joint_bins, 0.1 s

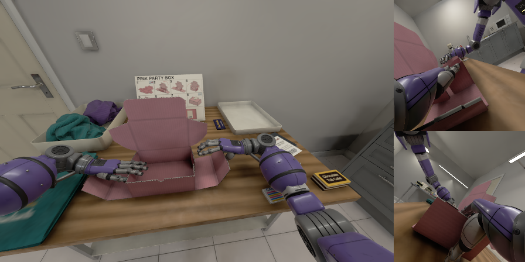R joints 62 24 -10 69 108 -86 -81, 545 -114 56, 7 72 -69, 6 69 72, 96, tips 15 -12 123, 21 105 125, 4 106 125, -12 107 121. L joints 86 49 -65 60 135 -82 -92, 508 222 7, -13 -42 -90, -3 91 -42, 27, tips 55 -105 73, 26 -140 99, 4 -153 102, -16 -148 94. Torso joints 368. Base. Camera 189 -12 463, 80 -11 -59, -13 -99 0

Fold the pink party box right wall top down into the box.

131 126 127 129 129 126 130 255 128 128 128 128 128 128 128 128 128 128 128 128 128 128 128 129 128 128 128 65 128 128 128 128 127 127 128 128 128 128 128 128 128 128 128 128
